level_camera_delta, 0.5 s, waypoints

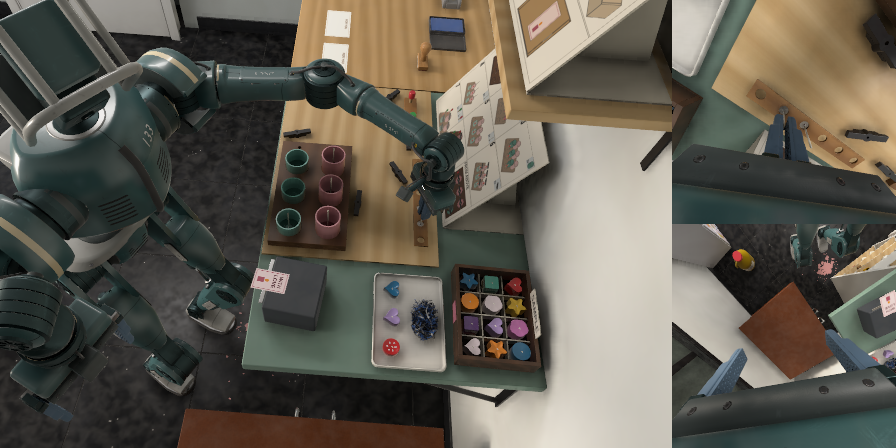R -299 715 208, 0 100 0, 48 0 88, 110. L 240 972 658, 0 100 0, -36 0 93, 5. Base. Camera 1031, 3 84 54, 100 -4 0

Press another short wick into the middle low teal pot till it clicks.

L497486500500500500495 B500500500
